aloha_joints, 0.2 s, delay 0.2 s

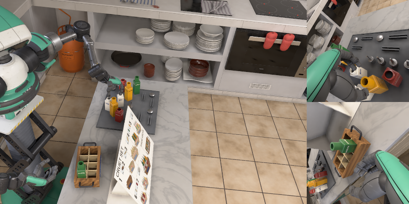R joints -49 66 21 125 120 -38 52, 322 -194 139, -2 100 -7, 68 -4 -74, 30, tips 15 24 125, 21 70 125, 4 69 125, -12 70 122, -28 72 109. L joints 95 78 -104 132 49 -96 112, 390 338 166, -1 0 -100, -54 -84 0, 52, tips 15 -13 124, 24 -80 125, 7 -80 125, -10 -41 66, -21 -39 59. Torso joints 353. Base. Camera 917 -818 1232, -19 73 -66, 94 32 9
[1.665, 1.364, -1.823, 2.296, 0.860, -1.670, 1.956, 0.54, 0.015, -0.013, 0.124, 0.024, -0.080, 0.125, 0.007, -0.080, 0.125, -0.010, -0.041, 0.066, -0.021, -0.039, 0.059, -0.861, 1.153, 0.371, 2.181, 2.089, -0.655, 0.904, 0.31, 0.015, 0.024, 0.125, 0.021, 0.070, 0.125, 0.004, 0.069, 0.125, -0.012, 0.070, 0.122, -0.028, 0.072, 0.109, 0.353, 0.000, 0.000, 0.000]

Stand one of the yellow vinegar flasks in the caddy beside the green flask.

[1.656, 1.359, -1.829, 2.294, 0.842, -1.673, 1.971, 0.54, 0.015, -0.013, 0.124, 0.024, -0.080, 0.125, 0.007, -0.080, 0.125, -0.010, -0.041, 0.066, -0.021, -0.039, 0.059, -0.862, 1.154, 0.371, 2.182, 2.088, -0.654, 0.906, 0.32, 0.015, 0.024, 0.124, 0.021, 0.070, 0.125, 0.004, 0.069, 0.125, -0.012, 0.070, 0.122, -0.028, 0.071, 0.109, 0.353, 0.000, 0.000, 0.001]
